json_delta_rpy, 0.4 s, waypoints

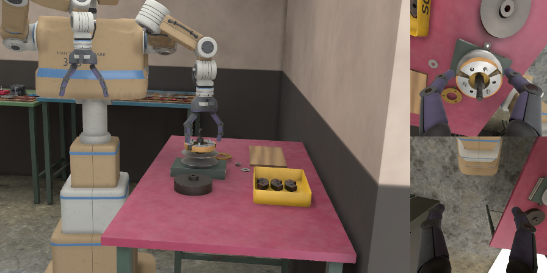R 284 7 280, 0 0 -100, 0 100 0, 126, tips 0 -74 146, 0 74 147. L 339 417 137, 2 1 -100, 23 -97 0, 97, tips 0 58 146, 0 -56 147. Base. Camera 1871 270 513, -97 10 -23, 9 100 3

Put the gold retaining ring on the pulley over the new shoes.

{"right": {"position": {"x": -0.1, "y": -0.3, "z": 0.1}}, "left": {"position": {"x": -46.8, "y": 20.6, "z": 41.7}, "rotation": {"roll": -0.1, "pitch": 0.2, "yaw": 0.0}, "grip": 0.83, "thumb": {"thumb_x": 0.0, "thumb_y": 3.7, "thumb_z": 0.0}, "index": {"index_x": 0.0, "index_y": -3.9, "index_z": -0.1}}, "base": {"forward": -0.2, "left": 0.1, "turn_left": 0.0}}
